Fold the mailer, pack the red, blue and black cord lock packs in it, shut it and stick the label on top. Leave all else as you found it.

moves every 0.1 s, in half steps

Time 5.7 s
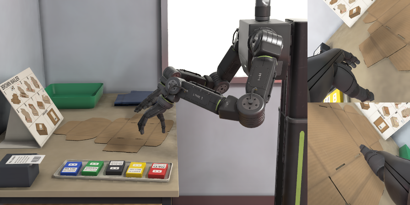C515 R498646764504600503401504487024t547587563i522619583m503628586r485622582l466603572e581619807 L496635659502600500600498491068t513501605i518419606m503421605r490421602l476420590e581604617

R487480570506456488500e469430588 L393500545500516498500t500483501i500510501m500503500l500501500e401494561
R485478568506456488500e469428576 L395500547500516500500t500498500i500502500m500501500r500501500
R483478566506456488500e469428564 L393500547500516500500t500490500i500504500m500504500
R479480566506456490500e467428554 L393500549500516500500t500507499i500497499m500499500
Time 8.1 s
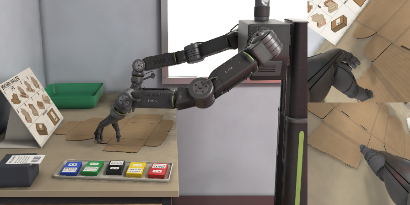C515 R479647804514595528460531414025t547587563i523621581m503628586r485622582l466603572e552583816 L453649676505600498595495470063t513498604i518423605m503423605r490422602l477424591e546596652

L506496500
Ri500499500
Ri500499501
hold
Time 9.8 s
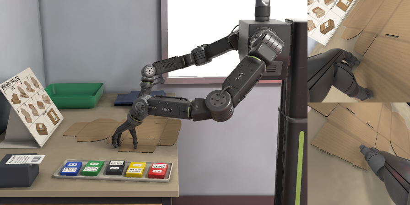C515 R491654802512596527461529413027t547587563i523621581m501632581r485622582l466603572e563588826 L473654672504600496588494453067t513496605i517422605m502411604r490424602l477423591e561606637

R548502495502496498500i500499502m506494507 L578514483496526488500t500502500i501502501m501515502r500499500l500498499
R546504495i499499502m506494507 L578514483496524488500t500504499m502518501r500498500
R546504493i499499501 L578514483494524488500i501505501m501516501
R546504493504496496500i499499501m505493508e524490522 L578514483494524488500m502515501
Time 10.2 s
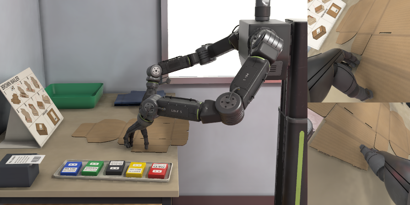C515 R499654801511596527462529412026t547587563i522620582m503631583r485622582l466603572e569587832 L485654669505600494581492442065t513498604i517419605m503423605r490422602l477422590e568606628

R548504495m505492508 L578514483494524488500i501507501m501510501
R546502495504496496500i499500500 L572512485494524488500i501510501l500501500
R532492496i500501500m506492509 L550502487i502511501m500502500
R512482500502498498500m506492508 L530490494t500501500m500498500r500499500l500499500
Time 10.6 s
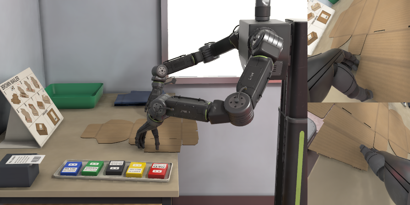C515 R505654800511596527463529412025t547587563i522620582m504629585r485622582l466603572e573586836 L495654667507599492572489432061t513498604i517418605m504431605r490422602l477422590e575605622

R490474502492504502500m504493507 L534472510496500494500i502511501m500495500e510498492
R474474504480510508500i501501498 L550458529498492498500i501508500m500493500r500501500
R466482504472516514500i500501498m498502498 L567462555502480502500t500503500i499496500m499491500r500497500l500498499
R466496504468518516500m496505495 L575478575504472506500t500499500i499495500m499496500r500501500l500501500
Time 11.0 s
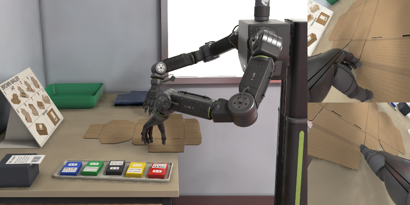C515 R502650800508598518458520411022t547587563i522619583m508623591r485622582l466603572e574585837 L502649671509599491575487435061t513499604i519428605m504424605r490422602l477421590e578605620

R466510500468516518500i500502498m496506495 L577494589504466506500t500505500i499489500m500493500r500495500l500496498
R464520498468516520500m497504496 L573502595506464508500t500501500i500496500m500498500r500499500l500498499
R464524496468516520500 L571502597506464508500t500507500i500492500m500493500r500494500l500494497
R462526494468518522500i501502498m500501498 L571502597506464508500t500502500i500497500m500498500r500498500l499496498
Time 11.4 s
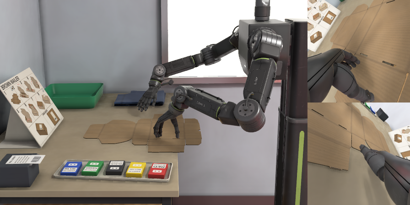C515 R495653799499600498449498414025t547587563i522621581m504628587r485622582l466603571e575590835 L515648687506600495587493452072t512503604i518418606m503419605r489418602l477421590e585612624

R462532490468514522500m500501498 L573500597506464508500t500506499i500494499m500493500r500493500l499494497
R458540483468510524500i500501499 L569502593504464508500t500503500i500498500m500497500r500496500l499494497e509540556
R460544481470508522500m500502497 L557510581504470506500t500505499i500495499m500495500r500495500e470504524
R462542480474506520500 L543518567504476506500m500497500l499494497e414458489
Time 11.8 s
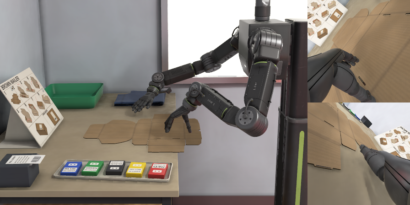C515 R488659797486597479445475421024t547587563i523622580m504626589r485622582l466603571e574598828 L526649703502600498596498471081t512509604i518413605m503413605r489412602l477417588e587619633

R468536482478504518500 L533524546504482504500e376420472
R478522486 L522520520r500499500e396424475
R492510492494502506500 Le440450485
L504504496500498498500
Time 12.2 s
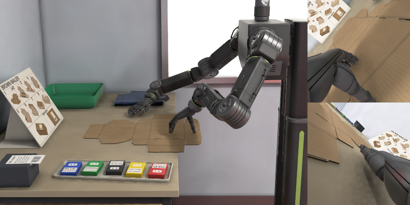C515 R483663794479593469445463425025t547587563i522622580m504627589r485622582l466603571e571603821 L530652709499600500598501479081t512510603i518411604m503411605r489410602l476412586e571609630

hold
L502498498
hold
L500506496
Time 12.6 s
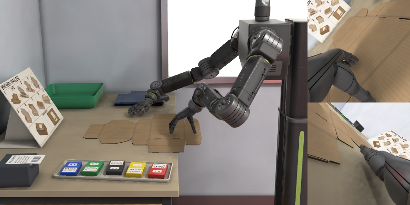C515 R483663794478593470445463425025t547587563i522622580m504627589r485622582l466603571e571603821 L530652709500600500598500479081t512510603i518411604m503411605r489410602l476412586e570608630

L500514492500502500500
L500520492500502508500
L504518494502502520500
L508516496502500530500
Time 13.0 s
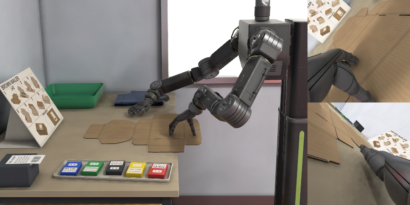C515 R483663794478593470445463425025t547587563i522622580m504627589r485622582l466603571e571603821 L530654708495600500597505478081t512511603i518411604m504411605r489410602l476412586e572609628

L510516498502500536500
L510518498502500538500
L508518498501500540500
L506516498502500532500
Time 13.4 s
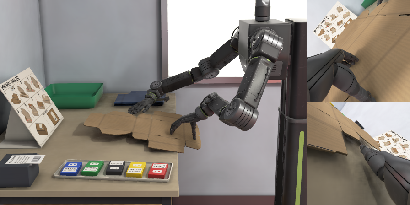C515 R483663794478593470445463425025t547587563i522622580m504627588r485622582l466603571e571603821 L530656708473596501594526478081t513511603i518411604m504410605r489410602l476412586e578612628

hold
hold
hold
hold
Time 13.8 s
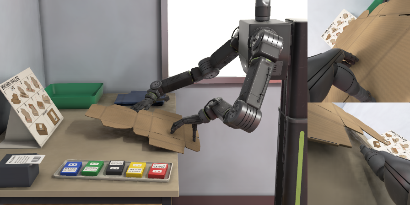C515 R483663794478593470445463425025t547587563i522622580m504627588r485622582l466603571e571603821 L531657708465594501591534478081t512510603i518411604m503409605r489410602l476412586e580613628

R484500474502500504500 Lm500502501
R469500448504502506500 Lt501500500
R457500427504502506500
R455500421504504506500
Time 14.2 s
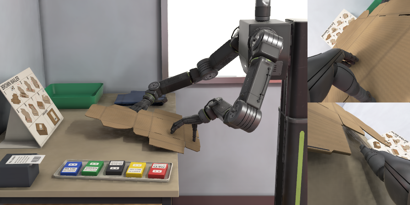C515 R479664787476593471446462425025t547587563i522622580m504627588r485622582l466603571e568604817 L531657708465594501591534478081t513510603i518411604m503409605r489410602l476412586e580613628

R455500421504504506500 Lm500503501
R457498425506502508500 L500504498500500496500
R463494444508500510500 L498504500498500486500
R470488466510498512500 L496502500498500476500
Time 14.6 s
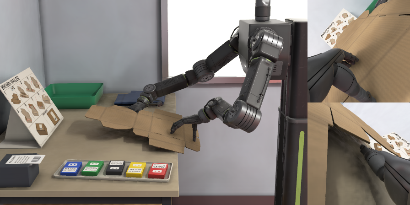C515 R471663775472592474446462425025t547587563i522622580m504627588r485622582l466603571e562605809 L531657708467594501592532478081t513511603i518411604m503409605r489410602l476412586e580613628

R478484482510498512500 L496500500496500466500
R482480488508496512500i500499501 L494502500496500462500m500503501
R484478490506494508500 L494504500497500460500m500504501
R486474490504492506500e484484500 L494506498497500460500t500501500
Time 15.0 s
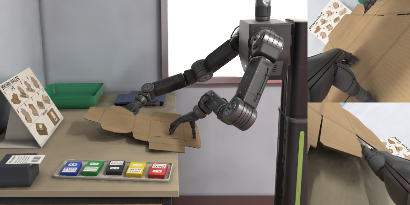C515 R467661773466592478450463421024t547587563i522620582m504627588r485622582l466603571e560604807 L530655708485599500596515478081t514510603i518411604m502409604r489410602l476412586e575611629

R484462488504488506500 L494510498497500458500
R486444484504484506500 L496512498497500458500m501506503
R492432482504480502500 L500514498496500466500t499499500m502506504
R502426484502478498500 Lm502506505
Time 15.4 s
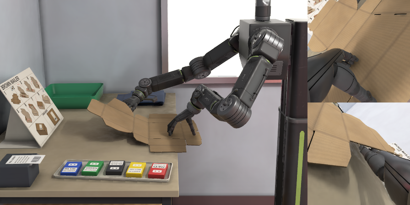C515 R465653770465591478458464417026t546586565i522621581m504627588r485622582l466603571e558600808 L529654708503600499598497478081t513511603i518410604m502408602r489410602l476412586e571609630

R514428484500476492500 Li500501500m502507505
R522430484498478490500 Lm503508505
R528432484498478490500t501502497 Lm503508505
R534436486498480490500 L506522498500502488500
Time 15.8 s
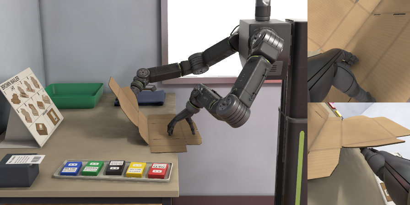C515 R468641768472592474468466412025t545587564i522621581m504627588r485622582l466603571e556595812 L529654708504600498598496479081t513510603i518411604m502408604r489410602l476412586e570609630

R548440487498480490500t501502497e509474540 L506524496512502486500m504509505
R562448489496480486500t503501497 L506524494524502484500
R576456491494480484500 L506524494534502482500m504509504
R580462491494482482500t503500497 L506524494538502482500m504510504
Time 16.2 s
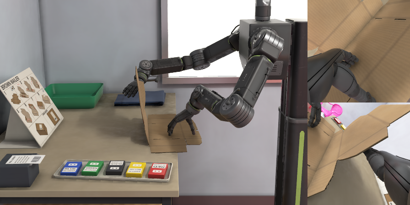C515 R478632765482594470476466409023t544589562i522621581m504628588r485622582l466603571e559591820 L529653708504599510597498478081t513510603i518411604m502408605r489410602l476412586e573607626

R584470491494484484500t504499499m500502497 L506524494540502483500m505510504
R586478493496486486500t505499499 L506524496540502483500
R590486495496488490500t505498500 L508524496540502481500m504510504
R592496497498490494500t504498500m500502497e553492551 L508522498538502482500
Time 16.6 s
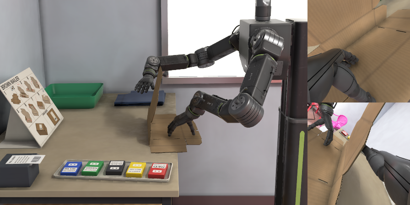C515 R493627764492594467481466408023t547588561i522621581m504627588r485622582l466603571e567591828 L529653707507594532597501477081t513510603i518411604m505409606r490409602l476412586e580604619

R592506499498492498500t504498501 L508522502526502482500m501511503
R590516499t502498501 L506522504m501511502r498503501
R588524497498494498500m500502497 Lm499511501r498505501
R586532497500494498500t501499501 L506522506502502488500m498511501r497506502
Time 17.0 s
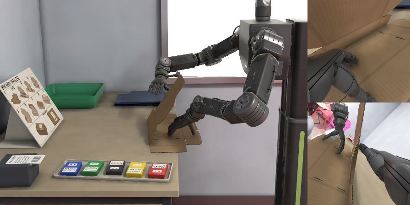C515 R509629763493594466484466407024t549587562i522621581m504627588r485622582l466603571e577590836 L529653706508590543597502478081t513510603i518412604m508410607r492406600l476412586e583603616

R584540497t497501501 Lm497510500
R580544497 Lm496510500r497507503
R556532499t502499500 L508520504r496508504
R522514502t503498500 Lm496509500r496509504
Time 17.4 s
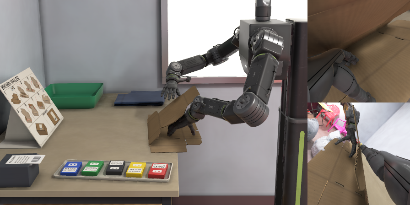C515 R522636763495594466485466407023t545588562i522621581m504627589r485622582l466603572e585590840 L529653707508590544597502478081t512510603i518411604m507412606r491406600l476412586e583603616

R476488512t504498500 Lm497508500r496510504
R438470521500500500500 Lm497507500r496512504
R414458533500502500500t505498501e452492481 Lm496505501r495513505
R407458541500504500500t504498500 Lm496504501r495514505
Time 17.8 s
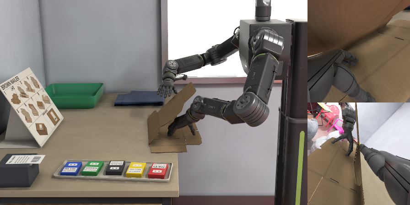C515 R515632766495594466485466407025t549586562i522621581m504627589r485622582l466603572e582590838 L529653707508590544597502477081t513510603i518411604m505415605r491405600l476412586e583603616

R409466555t502499500 Lm496503501r495515505
R415478567500504500500 Lm496502501r495515504
R427488581500504500500t497502500 Lm496501501r496516504
R441494589t496502500 Lm496500501r496517504
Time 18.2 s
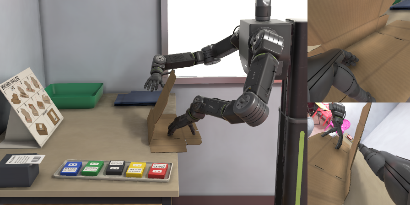C515 R500627777495594466483465408025t550586562i522621581m504627589r485622582l466603571e574589834 L529653707508590544597503477081t513510603i518411604m504415606r490406601l476412586e583603616

R459496599502504502500 Lm496499500r496518504
R483498602504504502500t499500500 L506520502m495497500r496518504
R529504584516506498500e538472538 L508506500498500488500m495496500r496519504
R575510561530510492500e573456563 L506492500496502492500m495495500
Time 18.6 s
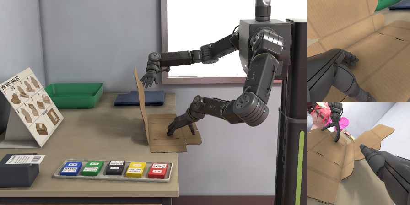C515 R496627793493594468481467407024t547587562i522621581m504627589r485622582l466603571e574586836 L529653707508590544597502477081t513510603i518411604m503415606r489407601l476412586e583603616

R610512539540514491500 L504490502488512496500m496494500r497520504
R624512526540516489500 L502492506484524502500m500497499
R626518508532522490500t499500500 L498496508478534504500m503499499
R622528490524528490500 L492498510478536508500m504500499r499503501
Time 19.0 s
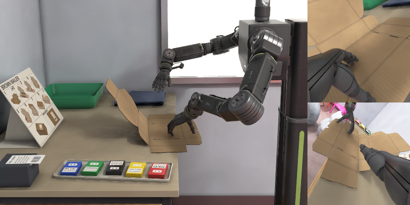C515 R515630800497600491471490405024t547587562i522621581m504627589r485622582l466603571e591576847 L529651708511593535594501466081t513510603i518411604m500410605r486424605l476412586e578602617

R620536476516534492500 L488496510476538510500m503500500r500495500
R620538466512538492500t499501500 L488496510478538510500r501489498e452478515
R621538462510540494500t501500500 L488494510478540510500r501488498
R619540460508540494500t500501500 L488494510478538510500r501491498
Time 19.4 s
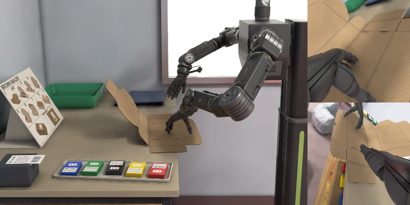C515 R536636796500600501450501413024t546587562i522621581m504627589r485622582l466603572e604565852 L527651709512598519584500446081t512510603i518411604m503410605r487416604l476412586e570598619

R615544457504536498500 L486494510476538512500r502494498
R611550457498534500500 L486494512476538512500
R609554457494532504500 L486494512478538512500
R605556457492532506500 L486494512478538510500
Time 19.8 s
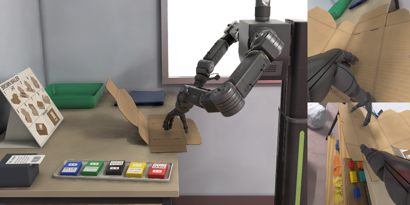C515 R555645789501600502433502426023t546588562i522621581m504627588r485622582l466603571e610560853 L524650711508600502570496428081t512510603i518411604m503410605r489410602l476412586e563595623

R601556455490526510500 L486496512486538508500
R593556455488522514500t501500500 L486500512494538506500
R589558453482516520500 L488502514502540504500
R585564451478512528500 L486502514504542502500
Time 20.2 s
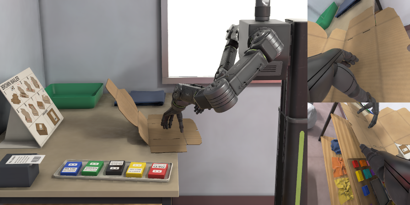C515 R571655782494600496423493437024t547587562i522621581m504627588r485622582l466603571e611565853 L521650713504600495551494414081t512510603i518411604m503410605r489410602l476412586e558593626

R573554457478506526500 L484502514506544502500
R546532471484502518500t499500501 L484502516506544502500
L482502518506544502500e472482524
L480502520506544502500e470484528
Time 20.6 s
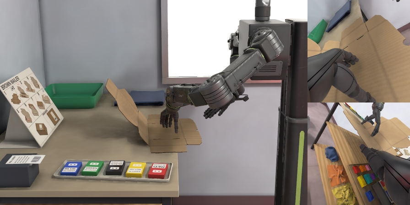C515 R580662776482597486423478441024t547587563i522621581m504627588r485622582l466603571e613574851 L518651716502600498527497404081t512510603i518411604m503410605r489410602l476412586e554590629

L478504520506546502500
Rt501500500 L480504522506546502500
L484500520506538502500
hold
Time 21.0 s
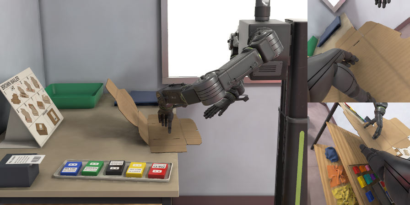C515 R579662776482597486423477441024t548587563i522621581m504627588r485622582l466603571e613574851 L515652720501600501501501400081t512510603i518411604m503410605r489410602l476412586e549589635

hold
Rt499501500
hold
hold
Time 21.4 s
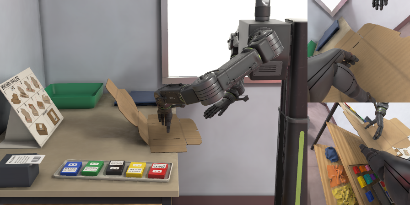C515 R579662776482597486423477441024t547587562i522621581m504627588r485622582l466603571e613574851 L514651720500600502498502400081t512510603i518411604m503410605r489410602l476412586e549589635

hold
hold
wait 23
R480530492494492508500 L500508498500498500500
R462556482490484514500 L498516496500496500500
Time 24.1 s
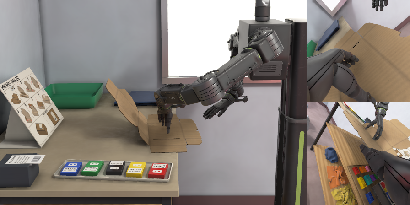C515 R577665775480597484425474439024t547587562i522621581m504627588r485622582l466603571e613575851 L514652720500600501498501400081t512510603i518411604m503410605r489410602l476412586e549589636

R456566463488482516500 L496522494500492500500
R463554444488486514500e482582468 L494522494500492500500
R475540426490490510500 L494522494500490502500
R479530416492494508500 L494526494498490502500
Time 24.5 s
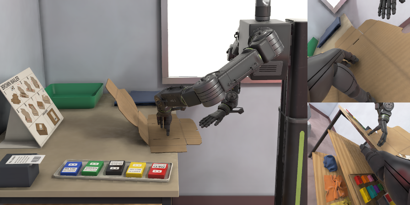C515 R571674765474593475432464435024t547587562i522621581m504627588r485622582l466603571e611589846 L513654720500600503503503400081t512510603i518411604m506409604r489410602l476412586e550591636

R473520422 L494526494
R461512433 Lt501500500m497502501
R451506443 Lm497502502
R447506447500500500500 Lm496503502
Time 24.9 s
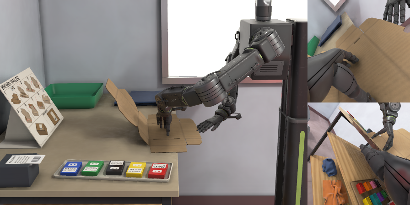C515 R565676754473593474433463435024t547587562i522621581m504627588r485622582l466603571e608599839 L513655720499600502505502400081t512511603i518411604m507409604r489410602l476412586e550591636

R445504449 Lm494503503
R449500451 Lm493503503
R466480466500498500500 Lt501499500
R486458482502496498500 Lm492504503
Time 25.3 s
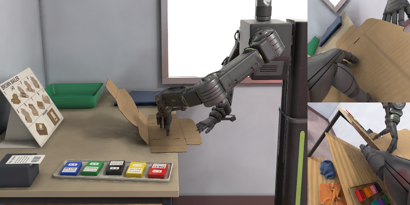C515 R558675747473593474434462435024t547587562i522621581m504627588r485622582l466603571e602605835 L513654720499600503504503400081t512511603i518411604m507409604r489410602l476412586e550591636

R494440496502492498500e470462524 L496526494t501498500m493504503
R492432500504490496500e466454526 Lt502498500m493505503
R482430500506488494500e458450525 Lt502497501m493506503
R474428500508486494500e452446521 Lt502496501
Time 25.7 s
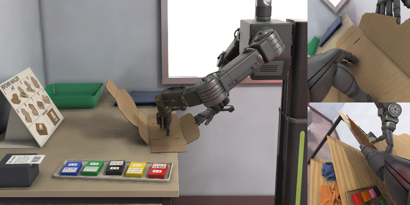C515 R557664747477594475436466431024t547587562i522621581m504627588r485622582l466602573e596598839 L513654720499600503504503400081t513511602i518411604m506408605r489410602l476412586e550591635

R464430500510484492500l501502498 Lt502494502m492507503
R454436499510484492500 Lm493507502
R442444499512486490500r500501498 Lt502495501m495508502
R434454499514486490500r499501498l499504496 Lt503496501
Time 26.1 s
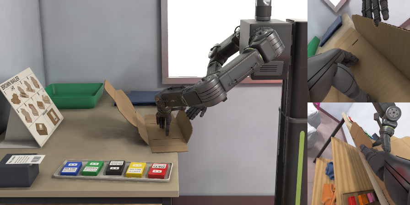C515 R550654747485597479441474423024t547587562i522621581m504627588r486619585l469600575e586589841 L512654720498600503504503400081t511510603i518411604m500408605r489410602l476412586e550591636

R430464501516488488500r499503497 Lm497508502
R428476503518488486500r498503496 Lm498509502
R426492505518490486500r498503497l497503495 L500526494496498496500
R436502503516494490500l497503495 Lt504496501m498510503
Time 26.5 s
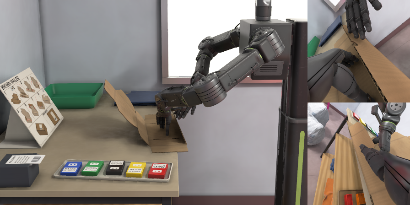C515 R539651748493599488446486417024t547587562i522621581m504627588r488621583l467604571e572579838 L512654720499600503504503400081t511510603i518411604m500408605r489410602l476412586e550591636

R486504500502502500500r496503496 Lm499510503
R544504499490508508500r496501498l499501498 Lm499511503
R586504509486512510500r495501498l500501499 Lt504497501m500511503
R598508525492512506500e594528537 Lm500512503
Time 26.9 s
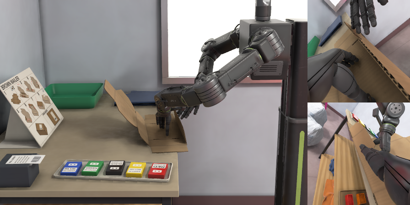C515 R546651748489598485443481420024t547587562i522621581m504627588r485623580l466604571e577582840 L512654720499600503505503400081t512510603i518411604m501408605r489410602l476412586e550591636

R587514547500506500500r497500500l501500500e582496539
R571516565508498498500m500502497r500499501l500500499 Lm500512502
R549516587512490498500r502499502 Lm501513502
R531514602516482498500l500499501
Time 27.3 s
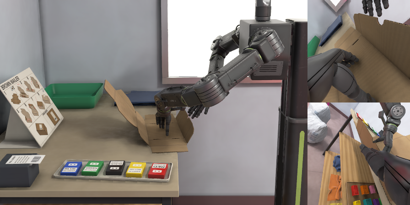C515 R558654761489599489444484418024t547587562i522621581m504627588r484623581l467604570e590579846 L512654720499600503505503400081t513511603i518411604m502409605r489410602l476412586e550591636

R515510606520474500500l500499501 Lt504496501
R503504604522470502500r501499501 Lm501513503
R491496596524468504500 Lm501514503
R483490590526466504500e530450512
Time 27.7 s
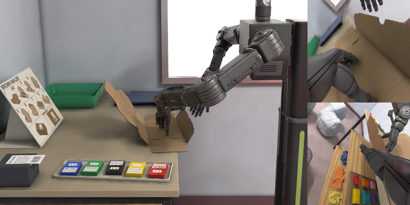C515 R559654779488599500460495408024t547587562i522621581m504627588r485622582l467603571e598566851 L512654720499600503505503400081t513511603i518411604m503408605r489410602l476412586e550591636

R479486586526464504500
R481484578524464504500 Lm501515503
R487488552516474502500
R492492526 Lm501516503
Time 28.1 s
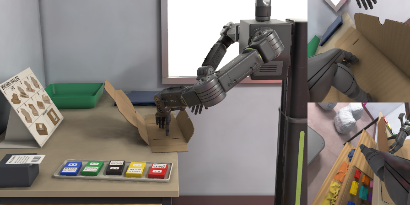C515 R556652791485598509477505403024t547587562i522621581m504627588r485622582l467603571e604561852 L512654720499600503505503400081t513511603i518411604m503409605r489410602l476412586e550591636

R496498508504496500500
hold
Lm501517503
hold
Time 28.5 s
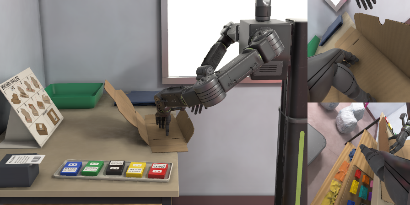C515 R556652792485598510478506403024t547587562i522621581m504627588r485622582l467603571e604561853 L512654720499600503505503400081t513511603i518411604m503409605r489410602l476412586e550591636

Rt503498501i500499501m500502497
Rt520482508i499497503m500500499 Lt503496500m501518503
Rt524454522i497493506m500494502r501498502l501501500
Rt506426532i496491507m500486504r503495503l504501500
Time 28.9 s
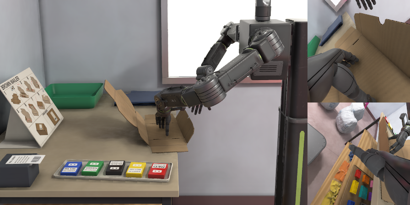C515 R556652792485598510478507403046t568560577i521616586m504623592r486620583l467604571e604561853 L512654720499600503505503400081t513511602i518411604m503409605r489410602l476412586e550591636

Rt469412526m500486500r504491505l506501499 Lt502495501
Rt446424508i498496503r503494502l506501498 Lm501519503
Rt454452495r501497501
Rt474476490r500498501l502501499 Lt502494502m501520503
